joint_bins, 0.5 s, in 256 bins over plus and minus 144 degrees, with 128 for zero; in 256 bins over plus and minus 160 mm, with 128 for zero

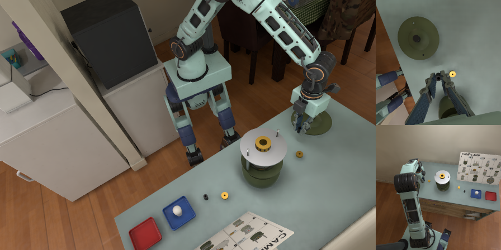R joints -25 35 5 96 -5 49 -68, 489 246 959, 0 -1 -100, 98 18 0, 15. Torso joints 395. Base. Camera 878 -192 1706, -63 7 -77, 34 92 -20

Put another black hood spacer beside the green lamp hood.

127 134 128 129 127 122 129 21 128 128 128 128
